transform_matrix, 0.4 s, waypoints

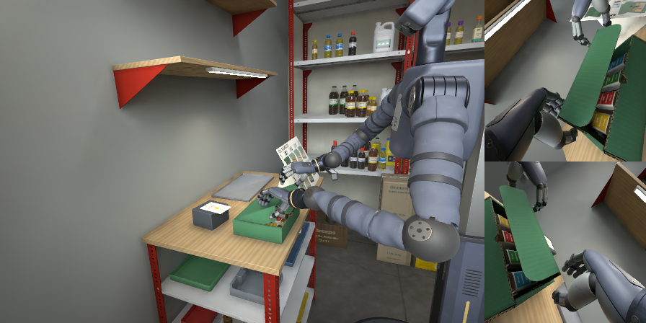R 512 -98 139, 63 -2 -77, 64 58 51, 43, tips 19 19 124, 21 77 125, 4 77 125, -13 77 122, -28 79 109. L 525 156 124, 65 -3 -76, -57 65 -51, 41, tips 19 -21 124, 21 -78 126, 4 -76 126, -12 -77 122, -27 -79 109. Base. Camera 247 995 536, 39 -89 -25, -92 -39 -5
right matrix: -0.434 0.641 0.634 0.512 0.817 0.576 -0.023 -0.098 -0.380 0.507 -0.773 0.139; gripper: 0.043; thumb: 0.019 0.019 0.124; index: 0.021 0.077 0.125; middle: 0.004 0.077 0.125; ring: -0.013 0.077 0.122; little: -0.028 0.079 0.109
left matrix: -0.507 -0.565 0.651 0.525 -0.760 0.649 -0.028 0.156 -0.406 -0.509 -0.758 0.124; gripper: 0.041; thumb: 0.019 -0.021 0.124; index: 0.021 -0.078 0.126; middle: 0.004 -0.076 0.126; ring: -0.012 -0.077 0.122; little: -0.027 -0.079 0.109
base: 0.000 0.000 0.000

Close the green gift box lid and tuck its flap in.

right matrix: -0.361 0.881 0.307 0.511 0.930 0.366 0.042 -0.072 -0.076 0.300 -0.951 0.195; gripper: 0.044; thumb: 0.015 0.017 0.124; ring: -0.013 0.076 0.122
left matrix: -0.505 -0.564 0.653 0.525 -0.760 0.650 -0.027 0.156 -0.409 -0.510 -0.757 0.123; gripper: 0.044; thumb: 0.015 -0.017 0.125; index: 0.021 -0.076 0.126; little: -0.027 -0.078 0.109
